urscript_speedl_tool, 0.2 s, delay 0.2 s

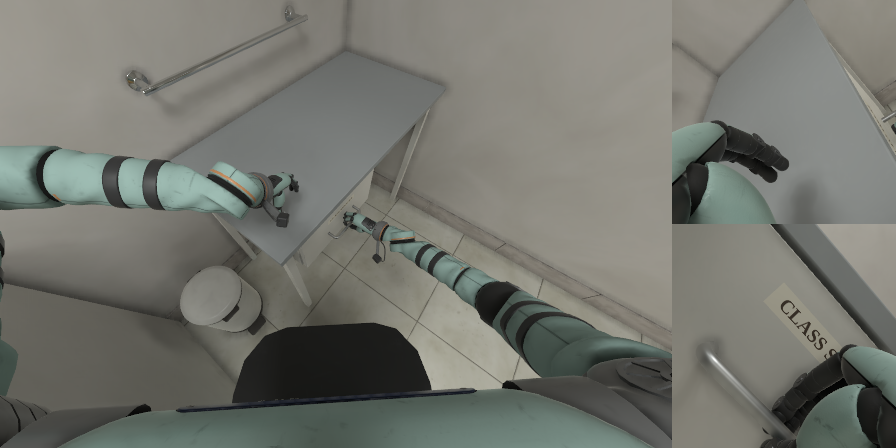R 43 670 394, -52 77 38, -61 -64 46, 3, tips 8 30 103, 17 42 102, 4 48 104. L -113 439 319, 3 100 8, -31 9 -95, 70, tips 13 2 104, 18 -81 106, 4 -81 105. Base. Head -3 52. Camera 732, 1 86 51, 100 -1 0

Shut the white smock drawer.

speedl(in_tool([0.005, 0.000, -0.009, 0.00, 0.00, 0.00]), a=5) # right
rq_move(139) # right
set_thumb([-0.005, 0.018, 0.006]) # right
set_index([0.000, 0.000, 0.000]) # right
set_middle([0.000, 0.011, 0.003]) # right
speedl(in_tool([0.000, 0.000, 0.000, 0.00, 0.00, 0.00]), a=5) # left
rq_move(33) # left
set_thumb([0.000, 0.000, 0.000]) # left
set_index([0.000, 0.000, 0.000]) # left
set_middle([0.000, 0.000, 0.000]) # left
set_base([0.000, 0.000, 0.00])
set_head([0.00, 0.00])
